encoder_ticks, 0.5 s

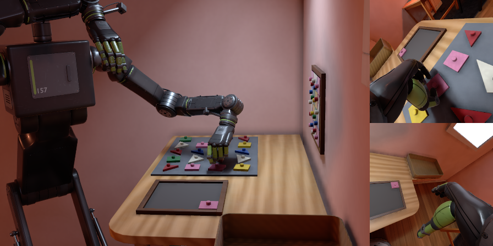R joints 117 6 -81 97 -99 98 -90, 420 75 1197, 0 0 -100, 100 0 0, 96, tips 15 -12 123, 21 106 124, 4 106 125, -13 107 122, -28 104 102. L joints 6 48 13 76 81 -92 -83, 381 466 811, 0 0 -100, -39 92 0, 14, tips 18 -26 106, 17 -68 108, 6 -44 74, -10 -40 66, -21 -39 60. Torso joints 440. Base. Camera 1556 -438 1311, -81 54 -23, 56 83 -6
3384,2116,1121,3149,926,3168,1018,96,15,-12,123,21,106,124,4,106,125,-13,107,122,-28,104,102,2114,2596,2194,2917,2974,1000,1100,14,18,-26,106,17,-68,108,6,-44,74,-10,-40,66,-21,-39,60,440,0,0,2048

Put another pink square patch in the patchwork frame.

3385,2115,1121,3150,926,3169,1019,96,15,-12,123,21,106,124,4,106,125,-13,107,122,-28,104,102,2113,2586,2185,2897,2966,1015,1080,6,18,-31,106,19,-60,108,6,-44,74,-10,-41,65,-21,-39,60,440,0,0,2048
